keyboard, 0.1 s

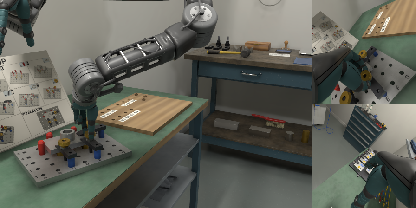R -295 101 669, 0 100 0, -22 0 -97, 96, tips 15 -12 123, 21 106 124, 4 106 125, -13 107 122. L -192 387 867, 1 100 0, 37 -1 -93, 24, tips 16 -27 124, 24 -68 125, 6 -66 124, -10 -40 62. Base. Camera 471, 0 32 95, 100 -1 0

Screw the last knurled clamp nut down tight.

L> e12 x14 ring 0 0 -2
